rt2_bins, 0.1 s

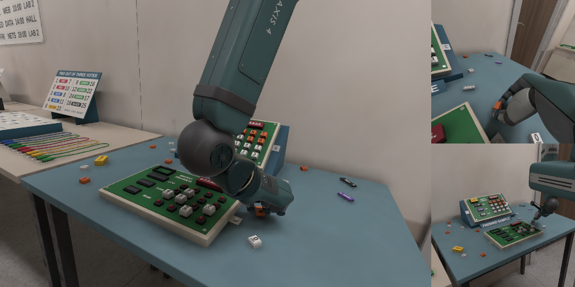R 445 -139 19, 45 26 -85, 51 -86 1, 7, tips 16 30 124, 16 60 126, 7 43 72. Base. Camera 63 -249 272, 82 50 -29, 53 -85 5

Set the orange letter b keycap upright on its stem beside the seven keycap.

0 127 128 127 135 115 119 247 128 128 128 128 128 128 128 128 128 128 128 128
